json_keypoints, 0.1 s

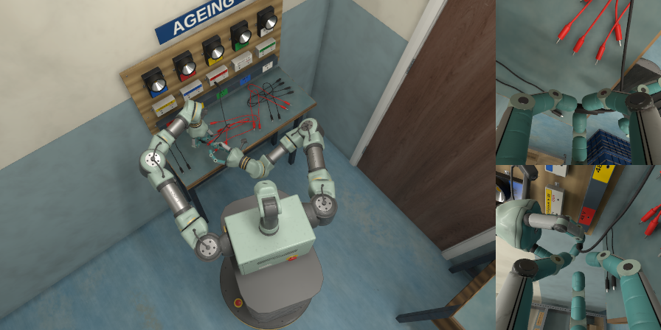R 519 89 934, 73 68 0, -17 18 -97, 22, tips 0 -19 147, 17 10 147, -17 10 146. L 580 135 927, 0 0 -100, -18 -98 0, 10, tips 0 14 132, 9 -5 132, -13 -6 132. Base. Camera -287 135 2298, 44 -11 -89, -31 -95 -3
{"right": {"points": [431.0, 6.9, 934.1, 522.1, 85.2, 954.9, 515.1, 92.8, 913.7], "thumb": [0.0, -19.0, 146.7], "index": [16.7, 10.0, 146.7], "middle": [-16.5, 9.9, 146.3]}, "left": {"points": [579.4, 134.4, 1047.2, 577.0, 119.7, 927.2, 582.3, 149.3, 927.3], "thumb": [0.0, 13.8, 131.8], "index": [9.1, -5.5, 132.0], "middle": [-13.5, -5.9, 132.3]}, "base": [0.0, 0.0, 0.000]}

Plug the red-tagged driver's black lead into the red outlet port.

{"right": {"points": [431.2, 6.8, 934.1, 522.3, 85.0, 954.9, 515.2, 92.6, 913.6], "thumb": [0.0, -19.5, 146.7], "index": [16.0, 9.5, 146.8], "middle": [-15.8, 9.3, 146.2]}, "left": {"points": [579.5, 134.4, 1047.3, 577.9, 124.8, 927.2, 581.4, 144.5, 927.3], "thumb": [0.0, 11.0, 130.1], "index": [5.2, -7.8, 130.6], "middle": [-5.7, 0.3, 126.5]}, "base": [0.1, -0.2, 0.000]}
